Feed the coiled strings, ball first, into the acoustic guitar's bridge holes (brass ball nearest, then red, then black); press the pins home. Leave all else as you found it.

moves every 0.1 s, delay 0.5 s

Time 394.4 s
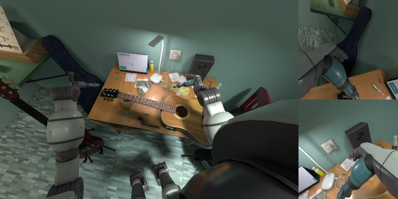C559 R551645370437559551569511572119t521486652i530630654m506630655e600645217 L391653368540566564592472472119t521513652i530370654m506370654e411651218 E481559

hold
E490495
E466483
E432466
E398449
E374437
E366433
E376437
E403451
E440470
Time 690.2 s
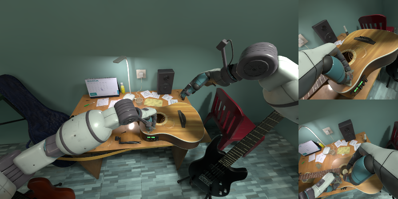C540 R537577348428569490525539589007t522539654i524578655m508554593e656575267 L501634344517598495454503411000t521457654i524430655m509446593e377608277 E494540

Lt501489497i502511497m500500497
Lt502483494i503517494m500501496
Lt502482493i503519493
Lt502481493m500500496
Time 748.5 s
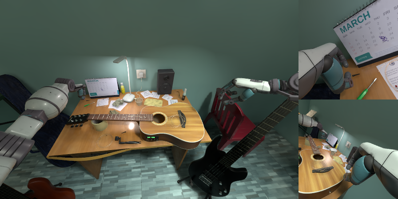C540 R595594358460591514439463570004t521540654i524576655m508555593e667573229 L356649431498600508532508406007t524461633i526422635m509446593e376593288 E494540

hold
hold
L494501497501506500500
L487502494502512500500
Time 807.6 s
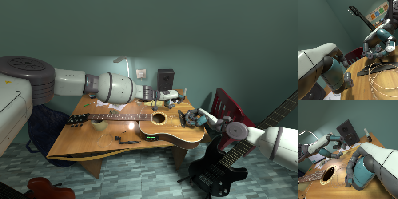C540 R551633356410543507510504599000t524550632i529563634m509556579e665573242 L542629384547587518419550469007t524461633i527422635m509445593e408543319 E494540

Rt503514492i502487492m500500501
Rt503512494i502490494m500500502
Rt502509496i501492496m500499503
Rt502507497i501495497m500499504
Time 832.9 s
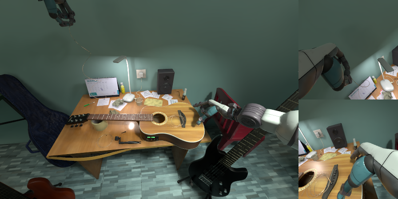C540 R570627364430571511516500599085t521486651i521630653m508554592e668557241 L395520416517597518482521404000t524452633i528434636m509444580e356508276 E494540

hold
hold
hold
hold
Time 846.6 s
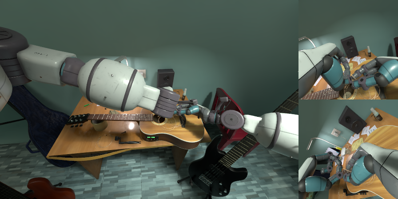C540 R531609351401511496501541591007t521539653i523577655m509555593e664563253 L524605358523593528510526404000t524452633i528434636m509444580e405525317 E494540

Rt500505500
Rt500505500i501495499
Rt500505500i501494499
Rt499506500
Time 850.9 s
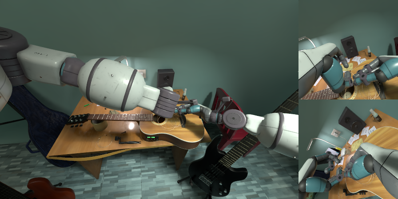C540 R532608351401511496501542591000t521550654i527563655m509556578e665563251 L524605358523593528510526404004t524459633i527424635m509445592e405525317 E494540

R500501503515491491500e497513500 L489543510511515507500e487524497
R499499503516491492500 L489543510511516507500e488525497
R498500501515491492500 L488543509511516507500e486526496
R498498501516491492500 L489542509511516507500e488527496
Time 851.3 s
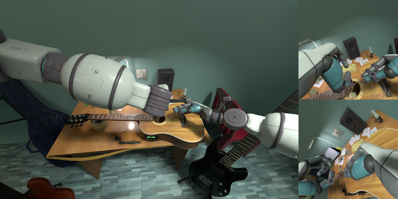C540 R533608351401513494499538592000t521550654i527563655m509556578e665564250 L517601357522593529505529404004t524459633i527424635m509445592e397521313 E494540

R499498501516490491500 L491534507509512505500e492522497
R499500501515490491500 L495519504505506502500
R499499501515491491500 L499505501502502500500
R499499501516491492500
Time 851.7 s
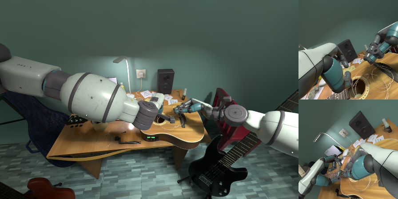C540 R534609351404526487492520598000t521550654i527563655m509556578e664569249 L512616360520590538482542411004t524459633i527424635m509445592e392529311 E494540

R498499500516491492500
R498500501515490491500
R498499501515490491500e497503506
R498499501515491491500
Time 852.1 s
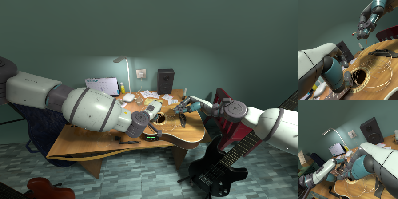C540 R534608351411541481479500598000t521550654i527563655m509556578e663572250 L509629363520587545465550421004t524459633i527424635m509445592e389537310 E494540

R498500500515491491500
R498500499516491491500
R498499500516490492500
R498499500515490492500
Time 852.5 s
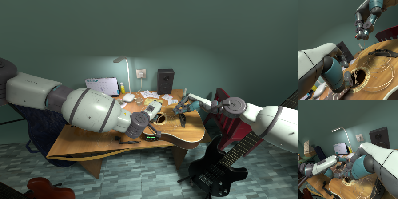C540 R534609352419555481466482592000t521550654i527563655m509556578e661576252 L509629364520587546465550421004t524459633i527424635m509445592e388537310 E494540

R499500500515491491500
R498500499515491491500
R498500499515491491500
R498500499515490491500
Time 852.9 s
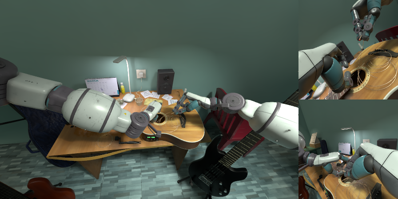C540 R533610352429568485452468581000t521550654i527563655m509556578e660577254 L509629364520587546465550421004t524459633i527424635m509445592e389538310 E494540

R499500499516490491500
R498500499516491491500
R498500499515491491500
R498500499515491491500e499498505
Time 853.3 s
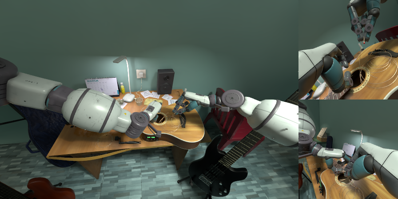C540 R533610352439579492437458566000t521550654i527563655m509556578e659579256 L509629364520587546465550421004t524459633i527424635m509445592e389538310 E494540

R498501499515490491500
R498501499515490491500
R498501498515491491500
R499501498516491492500
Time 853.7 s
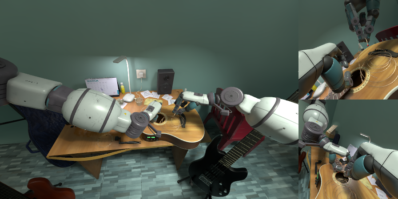C540 R533610352449586503425454547000t521550654i527563655m509556578e658581258 L509629364520587546465550421004t524459633i527424635m509445592e389538310 E494540

R499501498516491492500
R499501499515491491500
R498501499515491491500
R499502499515490491500
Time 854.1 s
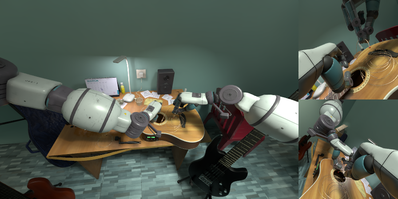C540 R532611352459590516414456526000t521550654i527563655m509556578e657581260 L509629364520587546465550421004t524459633i527424635m509445592e389538310 E494540

R499502498515490491500
R499502498515491491500
R499502498516491491500
R499502499516491491500e502495500
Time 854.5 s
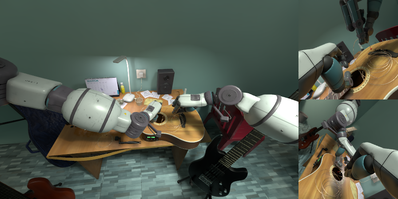C540 R532611353465589530408461508000t521550654i527563655m509556578e657581260 L509629364520587546465550421004t524459633i527424635m509445592e388538310 E494540

R499502499515491491500
R500503499515491491500
R503507500513492492500
R508514501509494495500
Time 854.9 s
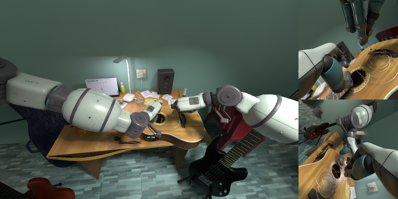C540 R532612352472584546404475486000t521550654i527563655m509556578e656581260 L509629364520587546465550421004t524459633i527424635m509445592e388538310 E494540

R515516504505497497500 L505500502
R522514507 L514500505
R527508509 L521500507e519501510
R530504510 L524500507e522501511
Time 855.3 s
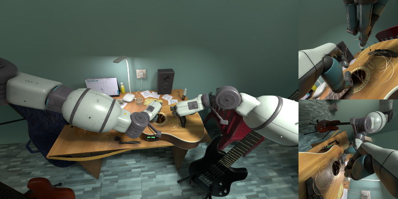C540 R532612353475575561405492470000t521550654i527563655m509556578e657579260 L509629364520587546465550421004t524459633i527424635m509445592e389538310 E494540

R529503509 L524499507e524499511
R525504508 L524500507
R518505505 L523500507
R509503503 L523500507e522502509
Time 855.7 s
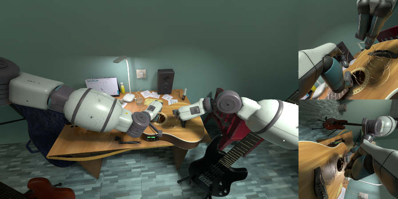C540 R537617354475571566406500465000t521550654i527563655m509556578e659578257 L511629365520587546465550421004t524459633i527424635m509445592e391538311 E494540

L519500505
L510499503
hold
hold
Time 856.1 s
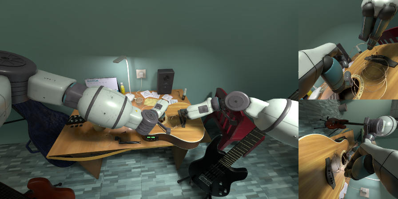C540 R547619358475571566406500465000t521550654i527563655m509556578e662573252 L519629367520587546465550421004t524459633i527424635m509445592e399538316 E494540

L499500500
hold
hold
hold
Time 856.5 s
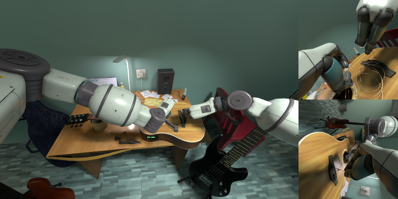C540 R551620359475571566406500465000t521550654i527563655m509556578e662572251 L528629369520587545465550421004t524459633i527424635m509445592e406539318 E494540

hold
hold
hold
hold
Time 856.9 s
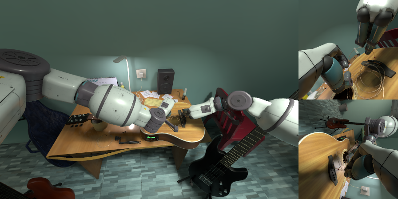C540 R551620359475571566406500465000t521550654i527563655m509556578e662572252 L528628370520587546465550421004t524459633i527424635m509445592e406539318 E494540

R501504502
R502509504
R502512503
R501512502
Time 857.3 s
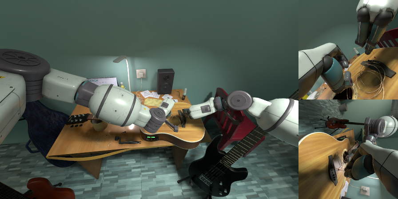C540 R551620359475571566406500465000t521550654i527563655m509556578e662572252 L528628370520587546465550421004t524459633i527424635m509445592e406539318 E494540

R499510500
R499509499
R499505499
hold
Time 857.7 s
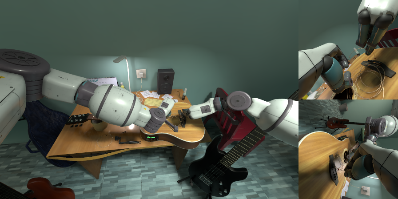C540 R551621359475571566406500465000t521550654i527563655m509556578e662573252 L528628370520587546465550421004t524459633i527424635m509445592e406539318 E494540

hold
hold
hold
hold
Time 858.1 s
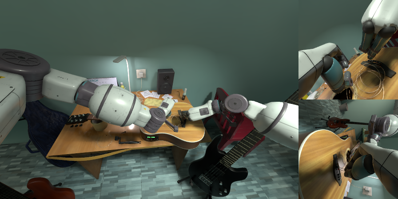C540 R551625360475571566406500465000t521550654i527563655m509556578e661575252 L528628370520587546465550421004t524459633i527424635m509445592e406539318 E494540

hold
hold
hold
hold
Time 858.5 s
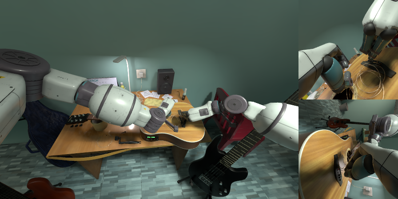C540 R551626360475571566406500465000t521550654i527563655m509556578e661576252 L528628370520587546465550421004t524459633i527424635m509445592e406539318 E494540

hold
hold
hold
R501502501
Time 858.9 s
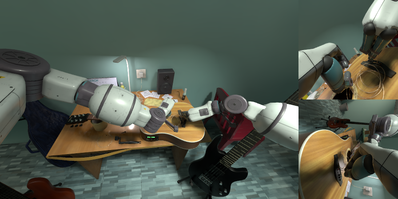C540 R551626360475571566406500465000t521550654i527563655m509556578e661576252 L528628370520587546465550421004t524459633i527424635m509445592e406539318 E494540

R501504501
R501506501
R501505501
R500504500
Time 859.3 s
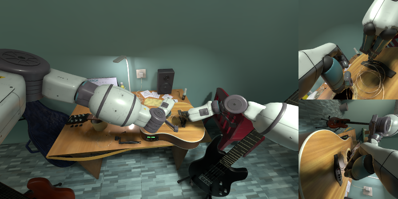C540 R551626360475571566406500465000t521550654i527563655m509556578e661576252 L528628370520587546465550421004t524459633i527424635m509445592e406539318 E494540

R500501500
hold
hold
hold
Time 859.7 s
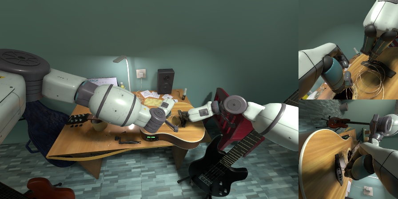C540 R551627360475571566406500465000t521550654i527563655m509556578e661576252 L528628370520587546465550421004t524459633i527424635m509445592e406539318 E494540

hold
hold
hold
hold
